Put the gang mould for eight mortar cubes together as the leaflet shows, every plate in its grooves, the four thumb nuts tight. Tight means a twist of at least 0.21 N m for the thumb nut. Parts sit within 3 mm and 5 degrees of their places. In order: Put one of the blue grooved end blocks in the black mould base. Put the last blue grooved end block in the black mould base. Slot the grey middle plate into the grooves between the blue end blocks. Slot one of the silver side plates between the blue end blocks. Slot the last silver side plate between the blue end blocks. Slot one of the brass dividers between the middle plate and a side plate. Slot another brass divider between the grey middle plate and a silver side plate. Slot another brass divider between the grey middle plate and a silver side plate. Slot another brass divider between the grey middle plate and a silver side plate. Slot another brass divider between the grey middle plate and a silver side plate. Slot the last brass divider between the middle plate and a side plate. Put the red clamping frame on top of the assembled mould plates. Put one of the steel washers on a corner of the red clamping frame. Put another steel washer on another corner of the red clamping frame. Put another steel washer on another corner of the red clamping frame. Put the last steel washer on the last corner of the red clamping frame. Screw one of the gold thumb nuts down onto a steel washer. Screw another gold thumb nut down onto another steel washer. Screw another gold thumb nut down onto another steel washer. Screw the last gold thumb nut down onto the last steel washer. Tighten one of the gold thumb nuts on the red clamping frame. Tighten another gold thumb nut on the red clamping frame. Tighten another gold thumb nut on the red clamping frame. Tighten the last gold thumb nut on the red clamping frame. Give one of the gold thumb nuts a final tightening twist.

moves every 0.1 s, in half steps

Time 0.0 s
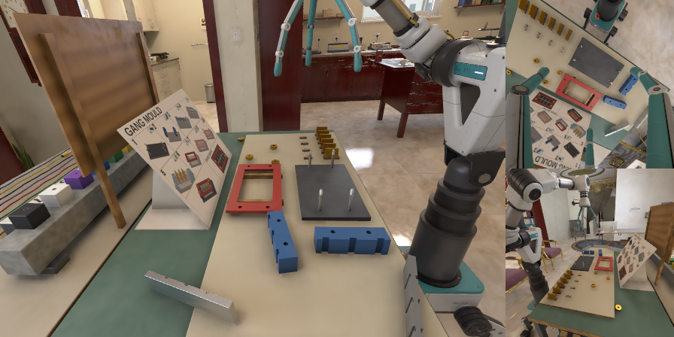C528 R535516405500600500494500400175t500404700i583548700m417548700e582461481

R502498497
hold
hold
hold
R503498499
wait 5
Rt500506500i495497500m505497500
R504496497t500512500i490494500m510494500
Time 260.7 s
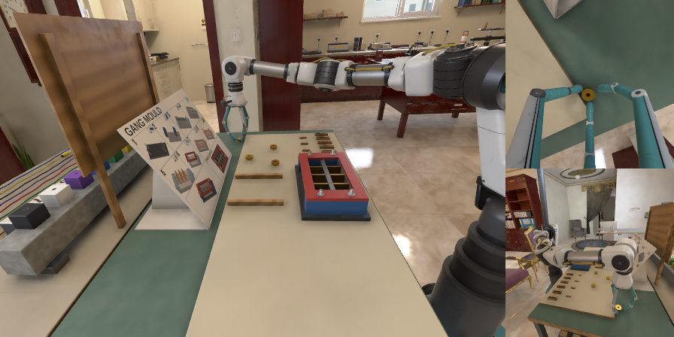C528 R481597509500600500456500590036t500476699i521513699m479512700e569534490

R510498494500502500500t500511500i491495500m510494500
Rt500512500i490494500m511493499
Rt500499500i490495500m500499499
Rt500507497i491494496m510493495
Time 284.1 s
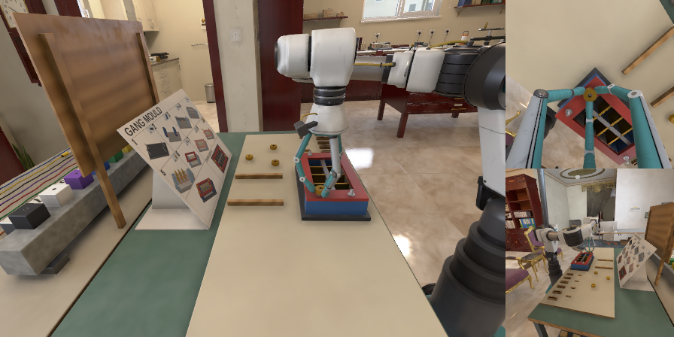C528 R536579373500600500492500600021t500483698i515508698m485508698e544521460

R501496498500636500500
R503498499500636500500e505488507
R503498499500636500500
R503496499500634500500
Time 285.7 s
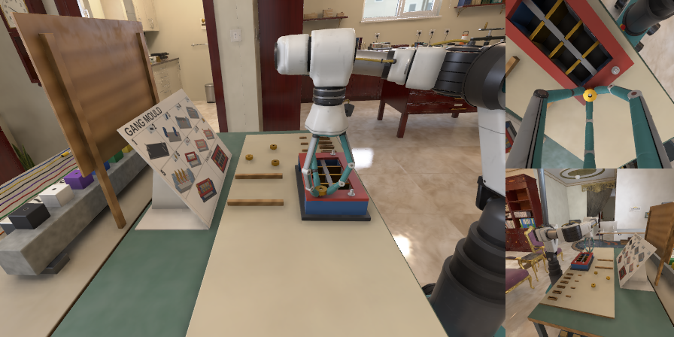C528 R535579374500600500514500401021t500484698i515508698m485508698e545515461

R504496497500518500500
hold
hold
hold
Rt500508498i488493496m512494496
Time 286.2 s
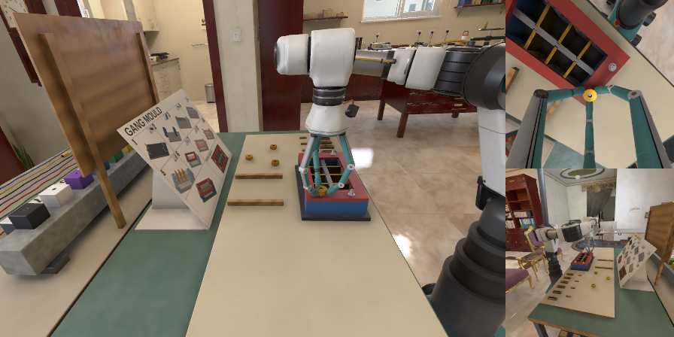C528 R535579374500600500506500400021t500483698i515508698m485508698e545515461

R504494497500492500500t500501500i500500501m500500501
R504494497500454500500t500499500i501500500m499500500
R504496497500410500500t500499500i501501500m499501500
R503496499500376500500t500499499i502501499m499501499
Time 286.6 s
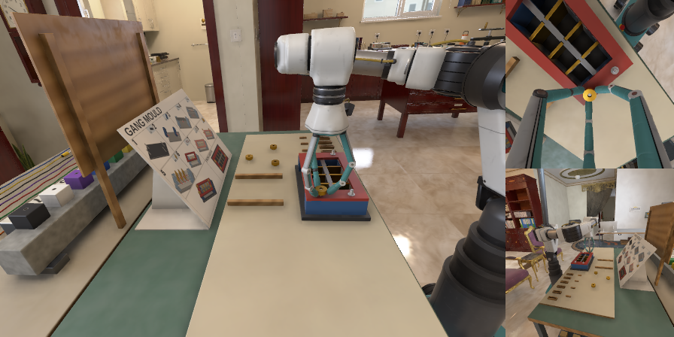C528 R535579373500600500520500402025t500481699i516509699m482508699e545516461

R501498498502362501500t500498499i502501499m499502499e501506503
R501498498502358501500t500497500i503501500
R502498497502356501500i502501500
R504498497500356500500t500498501i502501501m498502501
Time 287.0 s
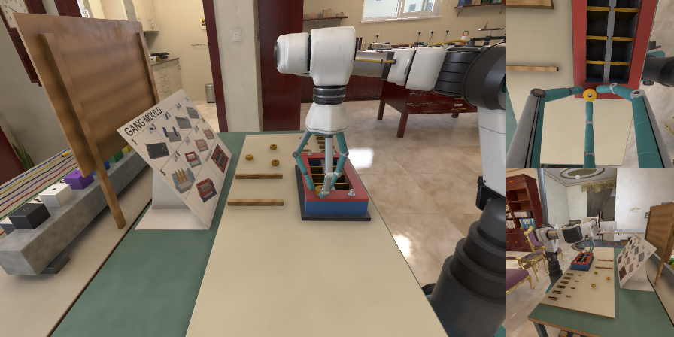C528 R535579373500600500589500454031t500478698i519511699m481510698e544517461

R503498499500358500500t500498501i502501501m498502501
R503498499500358500500t500498501i502501501m498502501
R503498499500358500500i501501500
R502498497500356500500t500499500m499501500e502508505
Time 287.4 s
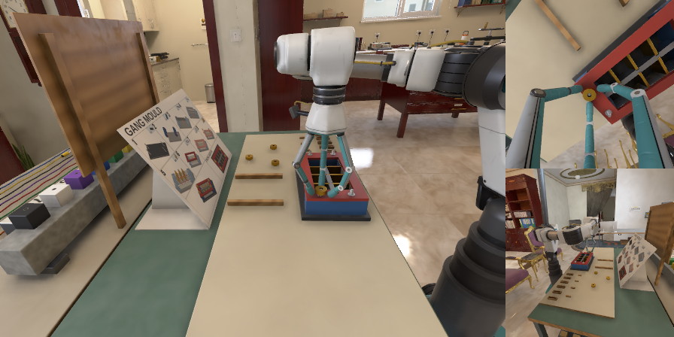C528 R536579374500600500594500535036t500476700i521512700m479512699e544519460

R501498498499358502500t500499500
R501498498499358502500
R503498499499358502500
R503498499502356501500
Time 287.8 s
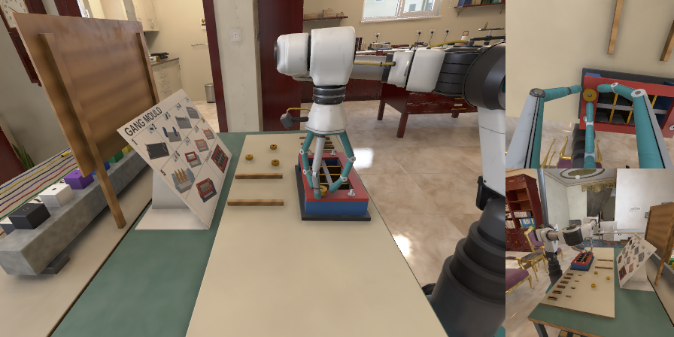C528 R535579373500600500547500588037t500475699i521512699m479512699e544521461

R504498497502356501500e501506503
R502498497502356501500
R502498497500358500500
R503498499500358500500
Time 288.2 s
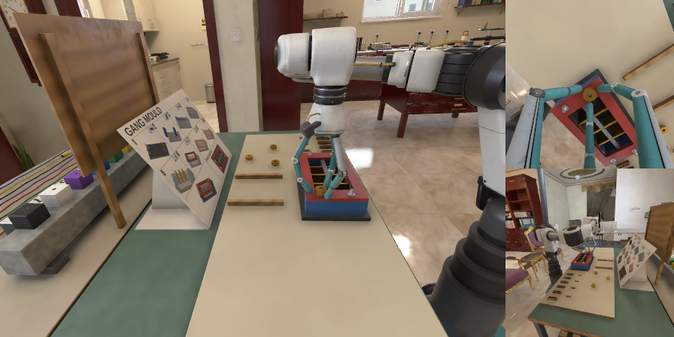C528 R535579373500600500457500590037t500475699i521512699m479512699e544522460

R503498499500358500500
R503498499500358500500
R501498498500358500500e503504504
R502498497500358500500
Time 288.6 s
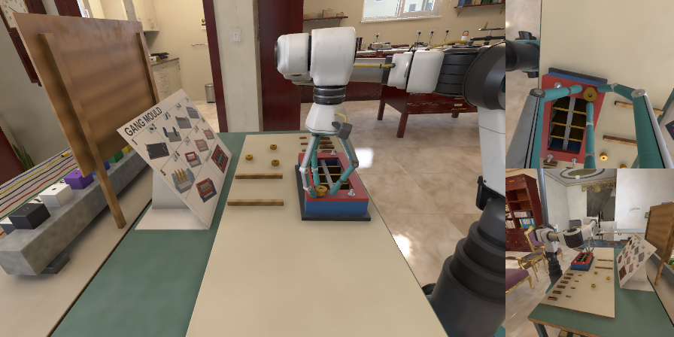C528 R536579374500600500408500539037t500475699i521512699m479512699e544523460

R501498498502356501500
R504498497502356501500
R503498499500364500500
R504498497500404500500
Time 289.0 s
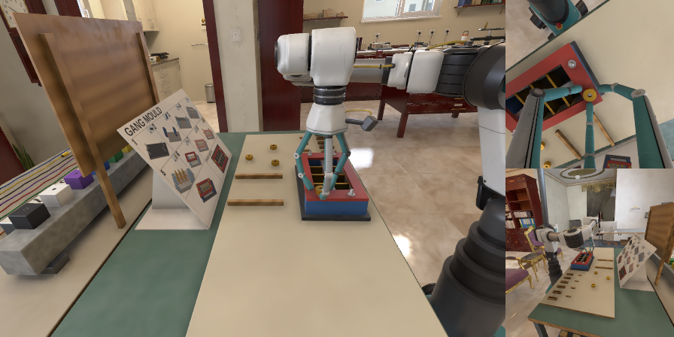C528 R535579373500600500409500458037t500475699i521512699m479512699e543524460

R503496499500448500500
hold
hold
hold
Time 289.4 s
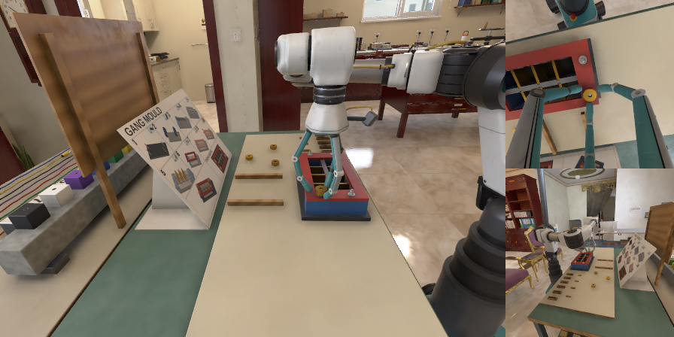C528 R536579374500600500427500431037t500475699i521512699m479512699e543525460

hold
R502500497t500506500i496498500m505497500
R502502497t500511500i491495500m509495500
Rt500503499i496498499m504498499
R501500498500508500500t500515494i481489492m519489492
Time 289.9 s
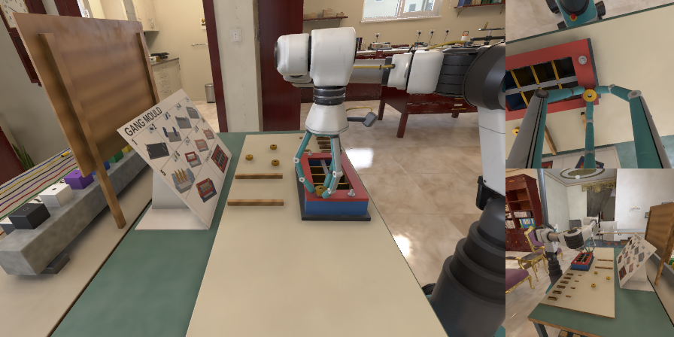C528 R535579373500600500427500431025t500481699i516509699m484509699e543525459

R501500498500546500500t500530487i465480482m536479481
R501498498500590500500t500531487i464479481m537478480e503494506
R502498497500624500500t500529488i465481482m535479482
R501498498500638500500t500526490i465486484m532477483
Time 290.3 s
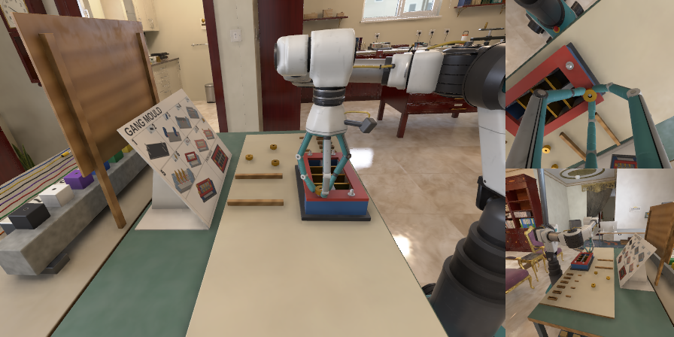C528 R536580374500600500406500466020t500484697i516503698m489512698e543524460

R502498497500642500500t500527490i462488483m530473483
R502496497500642500500t500530487i457487479m534469479
R501498498500642500500t500534485i452485475m538466475e503494506
R501498498500644500500t500533485i454485476m538467475
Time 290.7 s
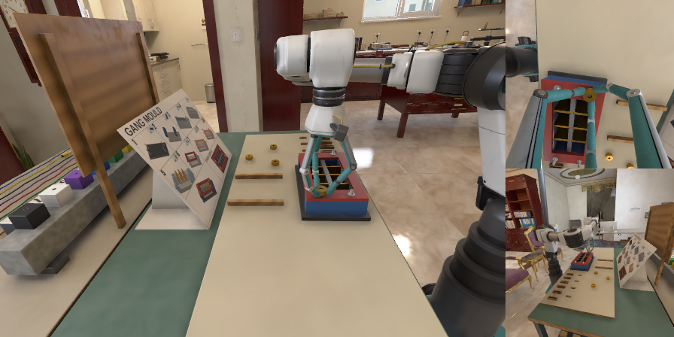C528 R535580373500600500416500554019t500485697i515504697m488511698e543524460

R501498498500644500500t500526490i461491483m530471482
R503498499500644500500t500525491i462492484m529471483
R503496499500642500500t500528489i459490481m533469480e505490507
R504498500500642500500t500526490i462489483m533471481
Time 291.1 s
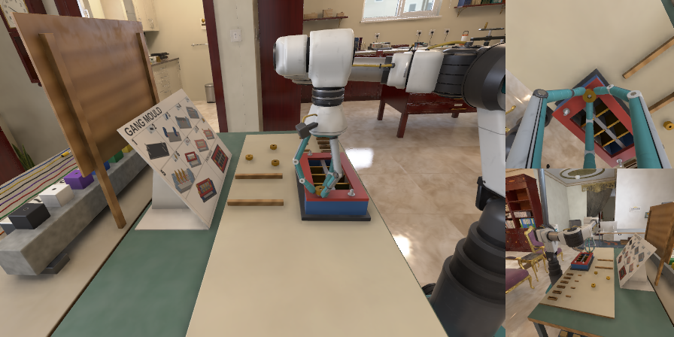C528 R535580373500600500484500599020t500484697i512507697m484508699e544522460

R505498498500642500500t500530487i460485479m539471476
R507498499500638500500t500534485i456481476m545469472
R506498497500614500500t500536484i455480474m548469469
R506498497500586500500
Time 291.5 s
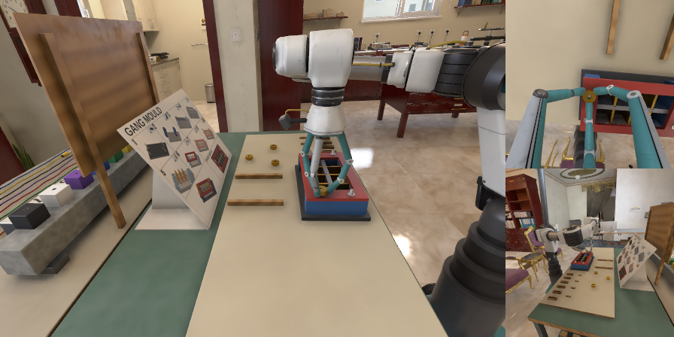C528 R535580374500600500555500583019t500485697i512507697m484509698e544521460

R506498497500566500500t500535484m546468470
R506498497500558500500i453482474
R505498496500554500500e503492506
R505496496500554500500i452484474m544465470
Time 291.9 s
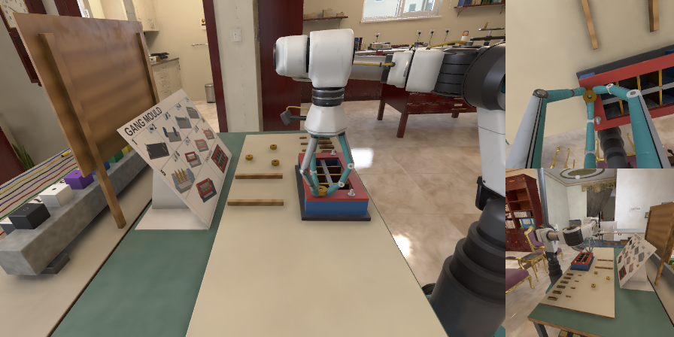C528 R535580374500600500580500560019t500485697i514505697m486511698e544520460

R505496496500554500500
R505496496500552500500i451486474m544463469
R505496496500542500500
R505498496499532502500
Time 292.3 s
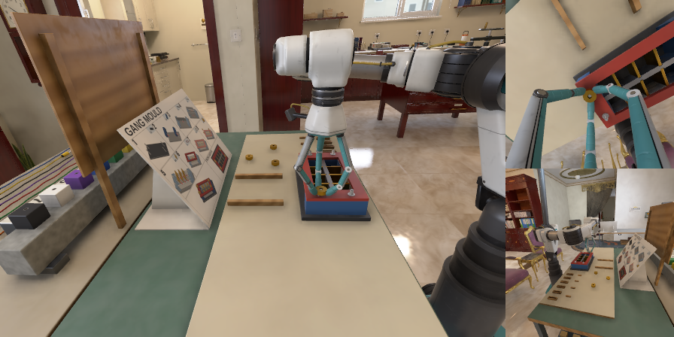C528 R535580374500600500594500535019t500485697i514504697m486511698e544519460

R505498496499524502500t500534485i450488474m543462469
R505496496499520502500
R505496496500518500500
R503498495500518500500i450489474m542460469
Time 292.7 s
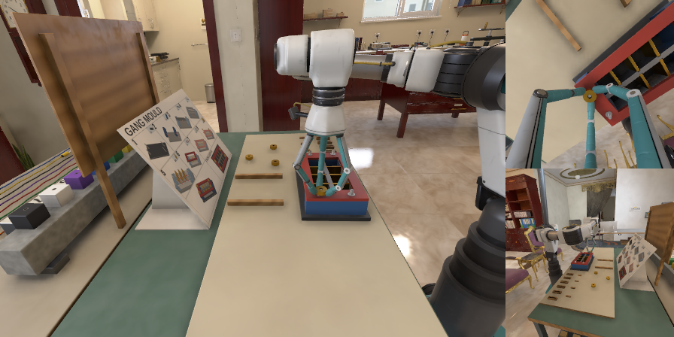C528 R535580374500600500597500524019t500485697i514505697m486511698e544519461

R504498497500498500500
Ri450490474m541461469
hold
hold
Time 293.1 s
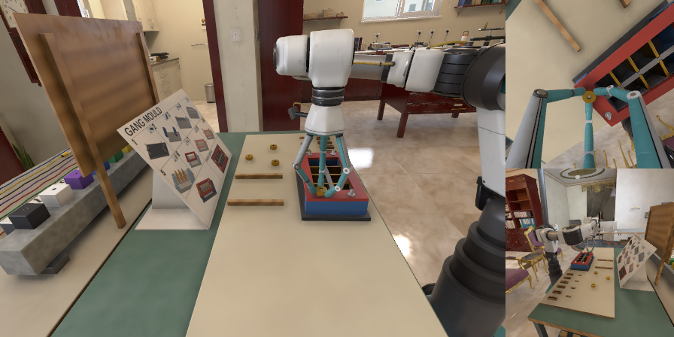C528 R535580374500600500597500526019t500485697i510509697m481506698e544519461

Ri453487475m545464470
Rt500533486i456484475m549471470
Rt500533484i463470474m551488474
Rt500531486i465466475m539499483
